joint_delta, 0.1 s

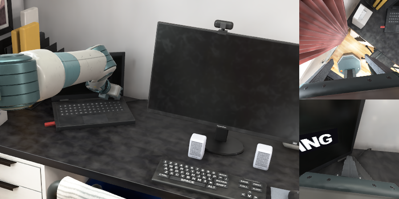R joints 74 48 -122 41 -136 29 98, 767 -786 38, 52 -60 -61, -76 -65 0, 0. L joints 123 6 -106 96 -58 77 -98, 517 -72 391, 0 0 -100, 0 -100 0, 128. Torso joints 705. Camera -749 -136 851, 79 -43 -44, -44 -89 7

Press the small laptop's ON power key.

R494495500490507495495500 L499498500497500501499500
